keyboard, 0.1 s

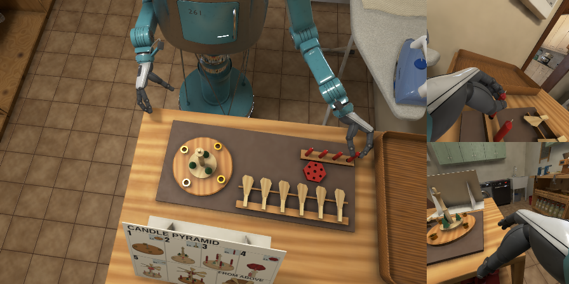R -221 948 500, 56 66 -50, -64 -4 -77, 96, tips 15 -12 123, 21 106 124, 4 106 125. L 447 936 283, -13 42 -90, -99 0 14, 8, tips 15 -35 124, 24 -58 125, 7 -59 125. Base. Camera 1034, -3 94 33, 100 3 0

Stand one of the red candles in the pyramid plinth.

L> a8 r18 s3 e1 x8
